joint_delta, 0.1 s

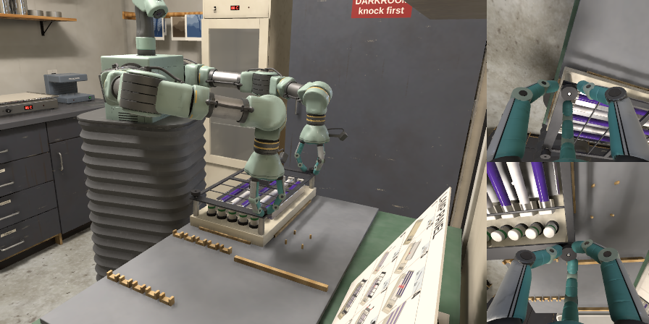R joints 99 55 -109 88 -113 97 -126, 515 -381 963, -4 -1 -100, 63 -78 -2, 19, tips 0 -17 146, 20 4 146, -7 13 145. L joints 88 -1 -91 49 -124 105 -42, 615 -15 962, 1 -1 -100, 53 -85 1, 34, tips 0 25 147, 21 -13 147, -21 -13 147. Torso joints 402. Base. Camera 675 -1228 1359, -23 93 -30, 97 24 2

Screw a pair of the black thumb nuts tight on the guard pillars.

R491499514496494508622507t502530480i456492468m518463473 L500500500499500499499499t500500500i500500499m500501500 B500500500
